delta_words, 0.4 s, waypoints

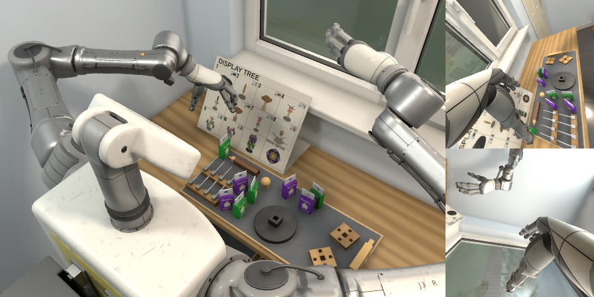R 279 563 850, 18 21 96, -91 -34 25, 104, tips 9 -10 133, 25 112 135, 6 113 135, -11 113 131. L -71 838 976, 0 100 0, -100 0 -1, 104, tips 9 10 133, 25 -112 135, 6 -113 135, -11 -113 131. Base. Camera 1192, -3 72 69, 100 5 0

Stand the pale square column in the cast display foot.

R right 54 down 176 near 94 tipnear 39 cw 20 tipleft 31t500500500i500500500m500500500r500500500 L right 0 B500501500
